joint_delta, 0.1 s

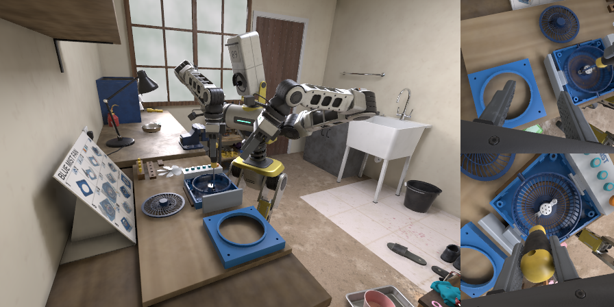R joints 136 3 -117 91 -41 73 124, 379 34 213, 0 0 -100, -83 -56 0, 32. L joints 145 58 -127 101 -49 67 154, 455 219 282, 27 -46 -84, -86 -50 0, 56. Torso joints 369. Base. Camera 990 535 514, -77 -53 -36, -58 82 3

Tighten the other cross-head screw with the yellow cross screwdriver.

R526482465501538481650468 L499499500498501500499500
